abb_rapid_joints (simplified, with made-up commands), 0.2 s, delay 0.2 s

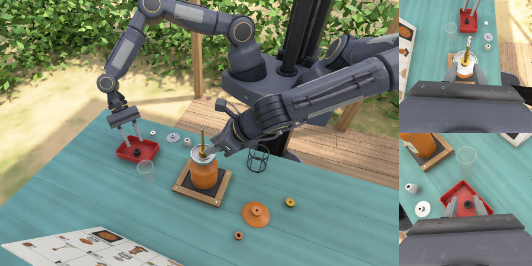R joints 42 58 24 68 3 52 -103, 582 -327 78, 24 59 -77, 93 -37 0, 38. L joints 17 53 43 93 -26 35 -51, 527 -17 199, 12 -63 -77, -98 -18 0, 38. Torso joints 540. Base. Camera 894 230 710, -55 -43 -72, -59 81 -4
T_ROB_R: MoveAbsJ [42.4,58.2,23.5,68.3,3.0,52.0,-102.7], v10, fine, tool0;
T_ROB_R: g_MoveTo 37.8;
T_ROB_L: MoveAbsJ [17.1,52.7,42.6,93.3,-26.5,34.6,-51.3], v10, fine, tool0;
T_ROB_L: g_MoveTo 37.9;
Set_torso [539.9];
Set_base [0.0,0.0,0.0];

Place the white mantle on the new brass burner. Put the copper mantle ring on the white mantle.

T_ROB_R: MoveAbsJ [46.0,51.5,25.4,87.8,2.9,42.3,-105.9], v400, fine, tool0;
T_ROB_R: g_MoveTo 43.8;
T_ROB_L: MoveAbsJ [17.1,49.6,39.1,91.5,-25.9,38.1,-47.2], v150, fine, tool0;
T_ROB_L: g_MoveTo 34.9;
